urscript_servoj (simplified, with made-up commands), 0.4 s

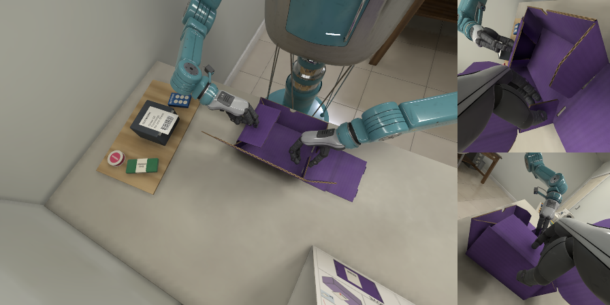R joints 42 27 -36 86 90 -74 -65, 472 -76 87, -1 33 -94, -4 94 33, 33, tips 15 14 125, 15 80 125, 6 44 74. L joints 47 44 -59 105 62 -47 -48, 496 131 58, 44 2 -90, -4 100 0, 22, tips 15 -27 124, 20 -63 125, 4 -64 125. Torso joints 302. Base. Camera 753 84 657, -28 -26 -93, -48 87 -10
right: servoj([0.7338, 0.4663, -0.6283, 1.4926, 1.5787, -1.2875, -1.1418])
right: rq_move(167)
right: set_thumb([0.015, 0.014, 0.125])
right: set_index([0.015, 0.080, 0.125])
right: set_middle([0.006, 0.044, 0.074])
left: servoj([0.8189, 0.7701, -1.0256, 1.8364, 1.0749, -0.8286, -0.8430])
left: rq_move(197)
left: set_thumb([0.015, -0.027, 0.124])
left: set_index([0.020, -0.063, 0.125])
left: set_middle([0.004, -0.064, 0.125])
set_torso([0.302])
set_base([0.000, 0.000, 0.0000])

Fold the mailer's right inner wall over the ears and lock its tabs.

right: servoj([0.7335, 0.4680, -0.6365, 1.4876, 1.5625, -1.2874, -1.1382])
right: rq_move(207)
right: set_index([0.016, 0.070, 0.125])
left: servoj([0.8124, 0.7886, -1.0250, 1.8634, 1.0882, -0.8423, -0.8325])
left: rq_move(195)
left: set_index([0.021, -0.065, 0.125])
left: set_middle([0.004, -0.065, 0.125])
set_base([0.000, 0.000, -0.0001])
